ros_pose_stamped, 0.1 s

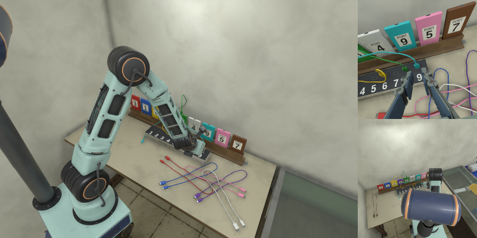R 546 -47 105, 64 15 -76, 22 -97 0, 23. Base. Camera -60 -457 865, 57 53 -62, 70 -72 3
pose: {position: {x: 0.5459, y: -0.0473, z: 0.1049}, orientation: {x: -0.931, y: -0.106, z: -0.347, w: 0.038}}
gripper: {position: 0.0230}
base: {forward: 0.0000, left: 0.0000, turn_left: 0.000}

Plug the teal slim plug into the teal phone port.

pose: {position: {x: 0.5202, y: -0.0537, z: 0.1359}, orientation: {x: -0.931, y: -0.107, z: -0.347, w: 0.039}}
